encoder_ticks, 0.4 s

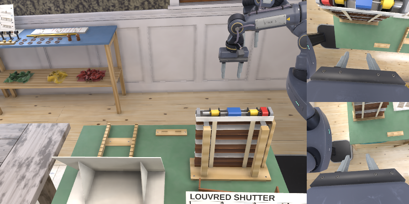R joints 60 51 104 106 136 -84 -40, 390 -158 404, 0 47 -88, 100 0 0, 50. L joints -36 37 -34 72 0 79 97, 530 137 406, 0 0 -100, 100 0 0, 55. Torso joints 585. Base. Camera 750 1162 1019, 10 -80 -59, -100 -7 -7
2734,2625,3229,3255,3595,1094,1597,50,1633,2471,1660,2864,2050,2944,3157,55,585,0,0,2048

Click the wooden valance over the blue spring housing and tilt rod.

2734,2625,3229,3255,3595,1094,1597,50,1673,2438,1622,2874,2049,2948,3184,33,585,0,0,2048
